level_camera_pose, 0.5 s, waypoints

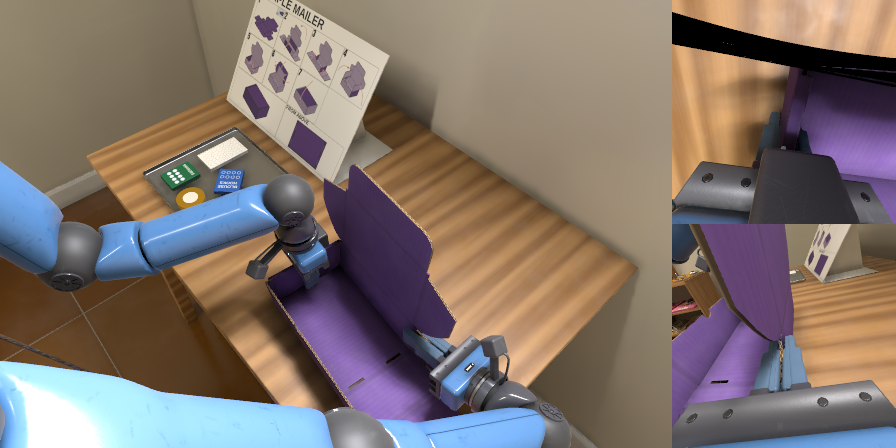R 123 716 364, -65 20 74, 76 2 66, 6. L -53 748 496, 8 99 7, 56 1 -83, 12. Base. Camera 774, 0 77 64, 100 0 0
R531679341435520574576502566006 L487687374508599507556501417012 B500500500

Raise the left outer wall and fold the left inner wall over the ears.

R531680341436522574576501565000 L487690374509599506555500416010
